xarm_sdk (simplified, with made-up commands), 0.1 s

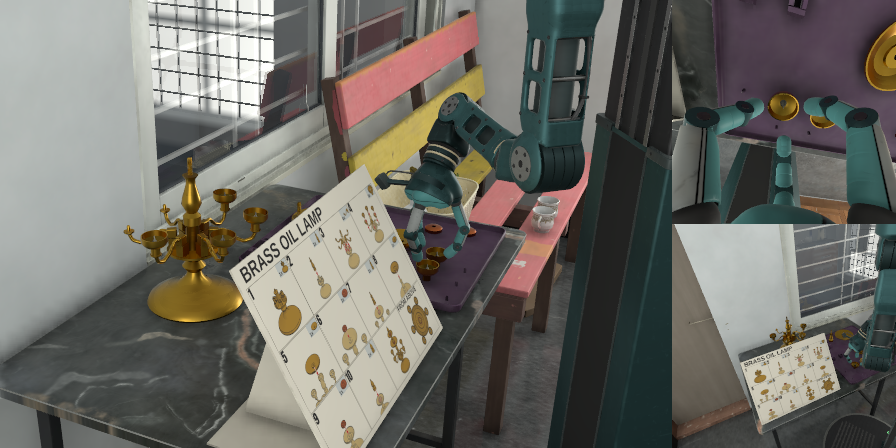R 180 -188 69, 0 0 -100, -76 -65 0, 52, tips 0 -34 152, 29 17 152, -30 17 153. Base. Camera 594 1164 718, -16 -90 -40, -99 17 3
arm.set_servo_cartesian([180.3, -188.1, 68.5, 180.0, 0.1, -49.6])
arm.set_gripper_position(298)
arm.move_thumb(0.0, -34.1, 152.0)
arm.move_index(29.4, 16.9, 152.0)
arm.move_middle(-29.9, 17.3, 152.7)
base.move(0.0, 0.0, 0.0)

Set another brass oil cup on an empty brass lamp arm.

arm.set_servo_cartesian([180.2, -187.1, 64.4, 179.9, 0.1, -49.7])
arm.set_gripper_position(297)
arm.move_thumb(0.0, -34.2, 152.0)
arm.move_index(29.6, 16.8, 151.9)
arm.move_middle(-29.6, 17.5, 152.8)
